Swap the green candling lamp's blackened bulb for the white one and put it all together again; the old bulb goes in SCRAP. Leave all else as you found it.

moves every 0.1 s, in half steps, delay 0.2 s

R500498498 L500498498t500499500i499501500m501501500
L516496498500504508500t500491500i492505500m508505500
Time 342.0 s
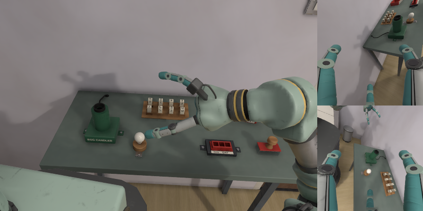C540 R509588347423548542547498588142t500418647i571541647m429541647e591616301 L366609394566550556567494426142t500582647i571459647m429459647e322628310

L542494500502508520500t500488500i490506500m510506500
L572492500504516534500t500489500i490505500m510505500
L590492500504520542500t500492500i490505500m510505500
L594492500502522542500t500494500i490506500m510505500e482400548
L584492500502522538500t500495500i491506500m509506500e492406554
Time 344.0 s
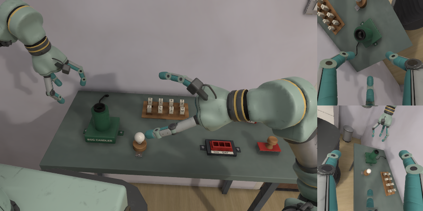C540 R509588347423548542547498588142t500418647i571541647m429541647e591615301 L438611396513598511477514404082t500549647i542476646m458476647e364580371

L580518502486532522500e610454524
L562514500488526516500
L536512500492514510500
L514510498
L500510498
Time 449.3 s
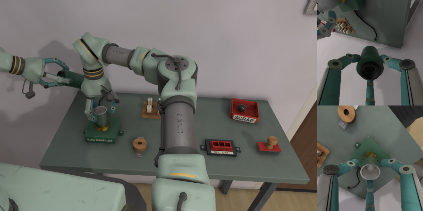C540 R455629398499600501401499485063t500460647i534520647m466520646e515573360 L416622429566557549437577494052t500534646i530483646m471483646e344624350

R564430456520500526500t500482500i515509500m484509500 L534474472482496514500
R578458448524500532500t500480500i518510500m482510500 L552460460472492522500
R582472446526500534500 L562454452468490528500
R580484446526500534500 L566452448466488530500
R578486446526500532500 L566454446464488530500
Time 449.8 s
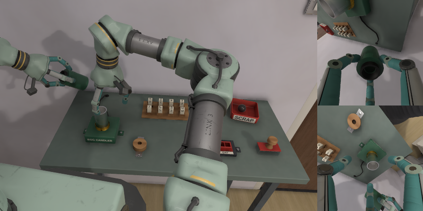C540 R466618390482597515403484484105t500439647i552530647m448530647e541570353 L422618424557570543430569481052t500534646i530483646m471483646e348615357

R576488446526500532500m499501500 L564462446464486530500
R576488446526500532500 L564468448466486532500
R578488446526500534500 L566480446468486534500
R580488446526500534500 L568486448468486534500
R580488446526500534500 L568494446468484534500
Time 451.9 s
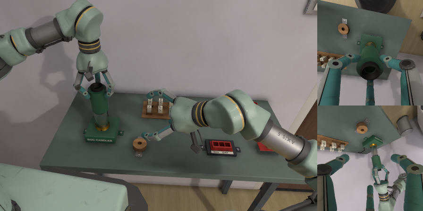C540 R503612366436557551424444467110t500437647i555531647m446531647e596599297 L454614398500600500421500439052t500534646i530483646m471483646e391579378

R496498498 L496496498
R492498498 L492498498
hold
hold
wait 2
L500518498
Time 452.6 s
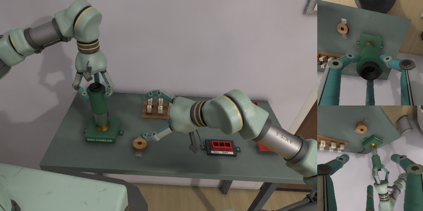C540 R503612366436557551424444467110t500437647i555531647m446531647e595599298 L453614398500600500421500439052t500534646i530483646m471483646e390579378

L500540498
L498566498
R498498500 L496574498
L496572498
L498562498
L498544498
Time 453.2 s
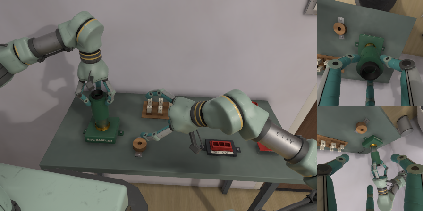C540 R503612366436557551424444467110t500437647i555531647m446531647e595599298 L453627398500600500421500439052t500534646i530483646m471483646e389588379

L498530498
L498518498
L498514498
L498508498
hold
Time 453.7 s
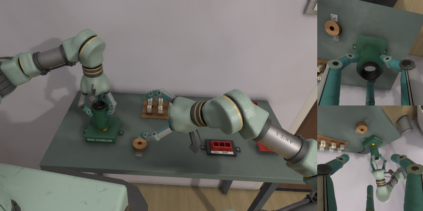C540 R503612366436557551424444467110t500437647i555531647m446531647e595599298 L454634398500600500421500439052t500534646i530483646m471483646e389594378

hold
L498500498500546500500
L498500498500592500500
L498500498500630500500
L498500498500640500500
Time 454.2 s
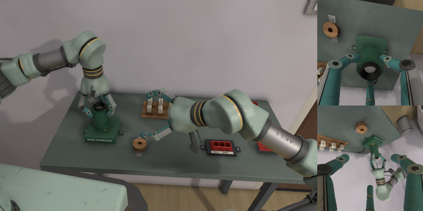C540 R503612366436557551424444467110t500437647i555531647m446531647e595599298 L453635398500600500406500466052t500534646i530483646m470484646e388593378

L498502498500642500500e498478500
L498502498500642500500
L498502496500642500500
L498500496500640500500
L498500496500640500500
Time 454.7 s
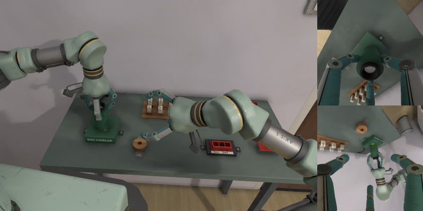C540 R503612366436557551424444467110t500437647i555531647m446531647e595599298 L454635398499600500417499555052t500534646i530483646m470484646e387586378

L498502496500640500500
L498502496500642500500
L498502496498642500500
L498502498498642500500
L498500498498640500500
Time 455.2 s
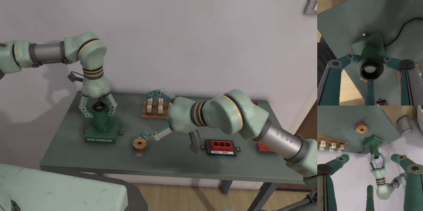C540 R503612366436557551424444467110t500437647i555531647m446531647e595599298 L454635398500600501515500599052t500534646i530483646m470484646e386579378

L496502496500640500500
L496500496500640500500t501474490i471520485m527514488
L496502498500642500500
L496502498500642500500t501475490i470520484m527514487
L496502498500642500500
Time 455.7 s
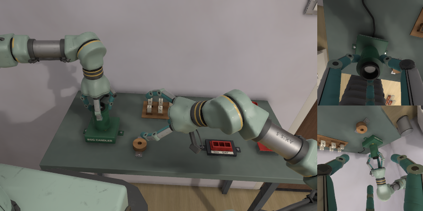C540 R503612366436557551424444467110t500437647i555531647m446531647e595599298 L454635398500600501589500546052t500534646i530483646m471483646e386573377

L496502498500640500500
L498502498500640502500t501475490i471519485e506488498
L498502498500640502500
L498502498500642502500
L498500500500642500500
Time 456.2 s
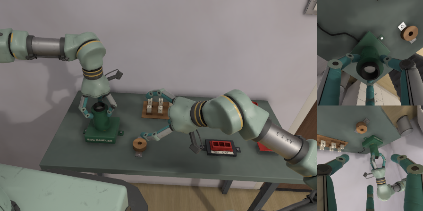C540 R503612366436557551424444467110t500437647i555531647m446531647e595599298 L454635397500600501585500447052t500534646i530483646m471483646e387569376

L498502500500640500500
L498502500500640500500
L498502498500640500500t501475490i470520484
L498502498500634502500t501481493i477515490m521511491
L498502498500598500500t500493498i492506498m507504498
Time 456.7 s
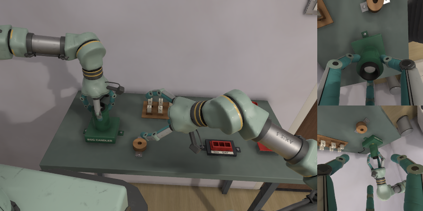C540 R503612366436557551424444467110t500437647i555531647m446531647e595599298 L453635398500600500488500401052t500533646i530483646m471483646e387565375

L498502498500554500500t500501500i501500500m499500500
Lt500502500i502499500m499499500
L498502498500494500500t500503500i503499500m498498500
L498500498500452500500t500504500i503499500m498498500
L498498498500408500500t500504500i503498500m497498500
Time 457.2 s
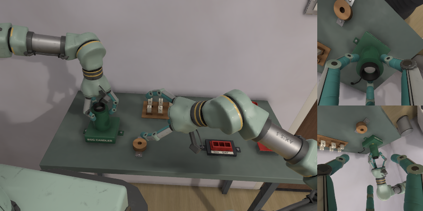C540 R503612366436557551424444467110t500437647i555531647m446531647e595599298 L453636398500600500458500409059t500537646i533481646m468481646e388564375

L498496498500374500500
L498496498500364500500
L498496500502362500500e500522506
L498498498500362500500
L498498498500360500500
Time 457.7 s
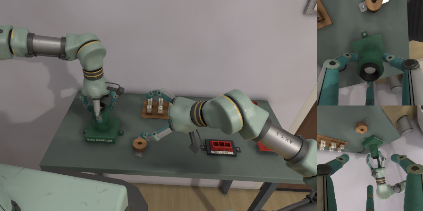C540 R503612366436557551424444467110t500437647i555531647m446531647e595599298 L453636398500600500536500407065t500540646i535480646m465480646e387567375

L498498498500360500500
L498498498500362500500
L498498498500362500500
L498496498500362500500
L498498498500362500500
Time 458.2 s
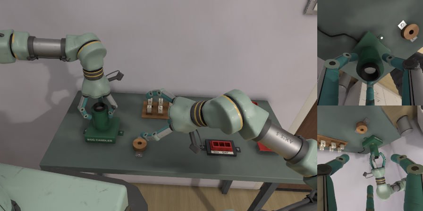C540 R503612366436557551424444467110t500437647i555531647m446531647e595599298 L454636398500600500600500492065t500540646i535480646m465480646e387571376

L498498498502362500500
L498498498502362500500
L496498498500362500500e498530504
L498498498500362500500
L498498498500360500500
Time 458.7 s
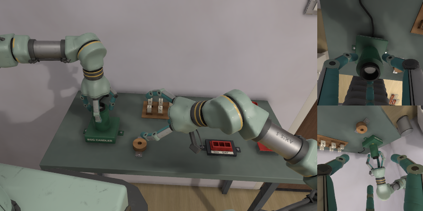C540 R503612366436557551424444467110t500437647i555531647m446531647e595599298 L454636398500600500567500574065t500540646i535480646m465480646e386575377

L498498498500360500500
L498496498500362500500
L498498498500362500500
L498498498500362500500e506534504
L498498498500362500500
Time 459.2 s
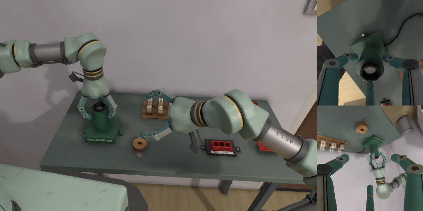C540 R503612366436557551424444467110t500437647i555531647m446531647e595599298 L454636398500600500461500592065t500540646i535480646m465480646e386581378

L498498498500362500500
L498498498502362500500
L498498498502362500500
L498498498500362500500
L498498498500362500500e508542500
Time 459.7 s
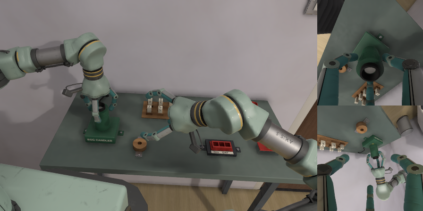C540 R503612366436557551424444467110t500437647i555531647m446531647e595599298 L453636398500600500403500525065t500540646i535480646m465480646e387588378

L498498498500368500500t500497500i497502500m503502500
L498498498500398500500t500493500i494503500m505503500
L498498498500434500500t500494499i492505498m508505499
L498498498500468500500t500499500i498501500m501501500
Lt500496499i494503499m505503499
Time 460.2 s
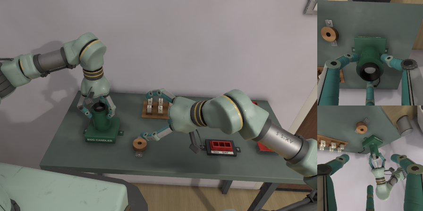C540 R503612366436557551424444467110t500437647i555531647m446531647e595599298 L454636398500600500419500441056t500536646i531482646m469482646e388595378

Lt500486496i482509494m517510494
Lt500477492i472515487m528516487
Lt500475491i470517485m530518485
L498496498500508500500
L498496498500546500500
L498498498500592498500
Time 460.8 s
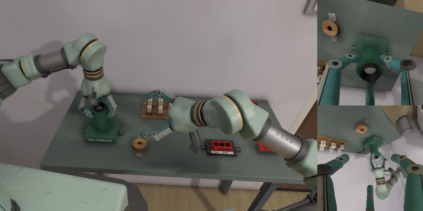C540 R503612366436557551424444467110t500437647i555531647m446531647e595599298 L454636398499600500420499440052t500534646i530483646m470483646e389595378

L498498500500626498500
L498498498500638498500
L498498498500640500500
L498498498500640500500
L498498498500640500500
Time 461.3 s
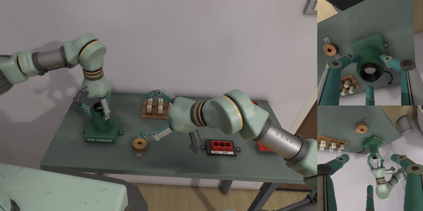C540 R503612366436557551424444467110t500437647i555531647m446531647e595599298 L453636398500600500401500517052t500534646i529483646m470483646e387589378

L498498498500640500500
L498498498500640500500e498478498
L498498498500640500500
L498498498500640500500
L498498498500642500500
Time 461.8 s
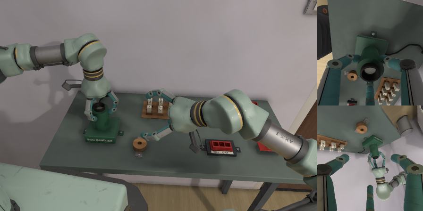C540 R503612366436557551424444467110t500437647i555531647m446531647e595599298 L453636398500600500464499593052t500534646i529483646m470483646e386582378

L498498498500642500500i470515486
L498498498500640500500
L498498498500640500500
L498498498500640500500
L498498496500642500500
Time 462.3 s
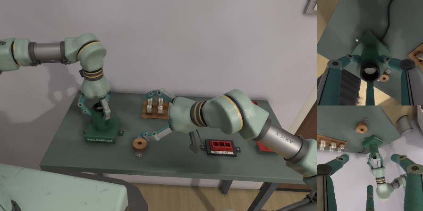C540 R503612366436557551424444467110t500437647i555531647m446531647e595599298 L453636398500600501554500584052t500534646i529483646m470483646e386576377

L498498496500640500500
L498498496500640500500
L498498498500640502500
L498498498500642502500
L496498498500642500500
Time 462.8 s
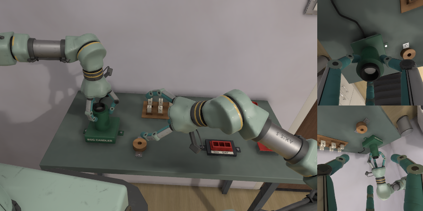C540 R503612367436557551424444467110t500437647i555531647m446531647e595599298 L454636398500600500599500486052t500534646i529483646m470483646e386571376

L496498498500640500500
L496498498500640500500
L496498498500640500500
L496498498500640500500
L496498498500640500500
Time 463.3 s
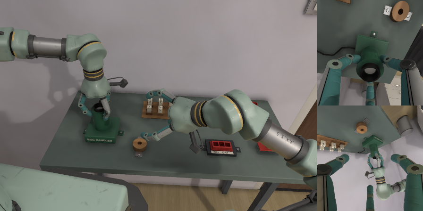C540 R503612366436557551424444467110t500437647i555531647m446531647e595599298 L454636398500600500547500412052t500534646i529483646m470483646e387567375

L496498498502634500500t500482494i477513491m523513491
L496498498502598500500t500494499i492505498m508505498
L496498500500554500500t500501500i501500500m499500500
L498498500t500502500i501499500m498499500
L498498500500494500500t500503500i502499500m497499500
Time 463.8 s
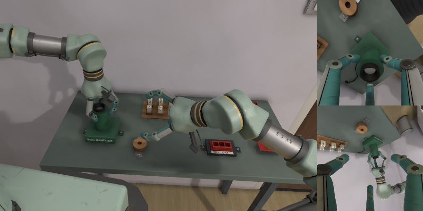C540 R503612366436557551424444467110t500437647i555531647m446531647e595599298 L454636397500600500457500410055t500535646i531482646m469482646e388564375

L498498498500456500500t500504500i502498500m497498500e500514504
L498498498500416500500i502498500m498499500
L498498498500386500500i502498500
L498498498502376500500t500501500i502499500m499499500
L498496498502374500500t500501500m498499500
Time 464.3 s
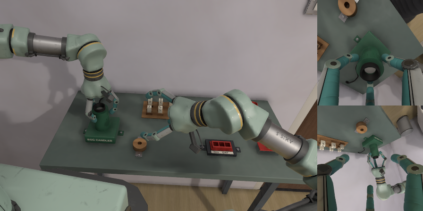C540 R503612366436557551424444467110t500437647i555531647m446531647e595599298 L453637398500600500492500400063t500540646i534480646m466480646e388566375

L498498496500376500500t500501500i502500500
L498498498500376498500
L498498498500376498500
L498498498502374500500t500501500
L498498498500374500500
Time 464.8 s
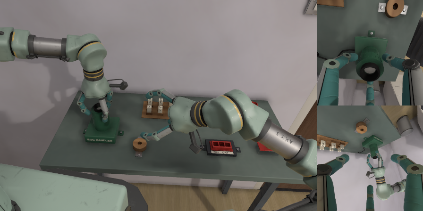C540 R503612366436557551424444467110t500437647i555531647m446531647e595599298 L453637398500600500568500427066t500541646i536480646m464480646e387569376

L498498498500374500500
L498496498500380500500t500497500i497502500m503502500
L498496498500406500500t500489500i491505500m509505500
L498498498500444500500t500494500i492504499m507504499
L498498498502504500500t500501500i498501500m501500500
